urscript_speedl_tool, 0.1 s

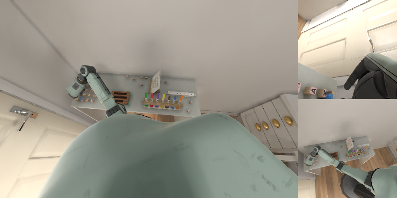R -553 673 397, -48 84 23, -55 -8 -83, 11, tips 19 35 148, 21 77 150, 8 52 89, -13 49 80. Base. Head -33 62. Camera 775, 0 88 47, 100 0 0

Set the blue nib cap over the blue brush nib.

speedl(in_tool([-0.026, 0.029, 0.106, -0.20, 0.01, -0.23]), a=5)
rq_move(231)
set_thumb([0.000, 0.000, 0.000])
set_index([0.000, 0.000, 0.000])
set_middle([0.000, 0.000, 0.000])
set_ring([0.000, 0.000, 0.000])
set_base([0.000, 0.000, 0.00])
set_head([0.00, 0.00])
